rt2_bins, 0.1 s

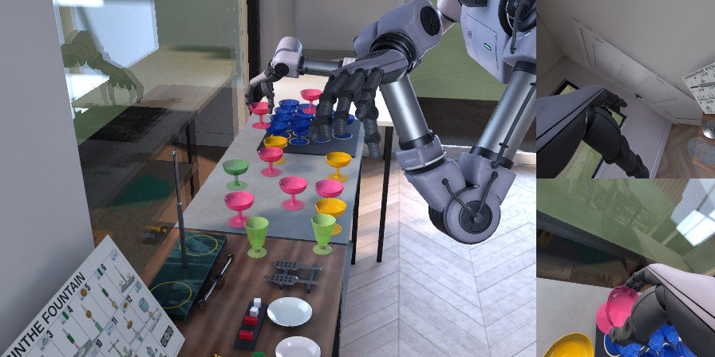R 552 -603 158, 0 0 -100, 77 -64 0, 64, tips 15 9 124, 24 88 125, 5 89 125, -12 43 56, -28 40 51. L 387 465 476, 10 57 -81, -68 -56 -48, 96, tips 15 12 123, 26 -105 124, 5 -106 125, -16 -106 122, -40 -102 103. Base. Camera 470 1165 762, 3 -90 -44, -100 -3 -1

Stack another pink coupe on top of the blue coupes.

0 119 110 129 128 128 128 125 128 128 128 128 128 128 128 128 128 128 128 128 128 128 128 128 128 128 128 128 128 0 128 128 128 128 128 128 128 128 128 128 128 128 128 128 128 128 128 128
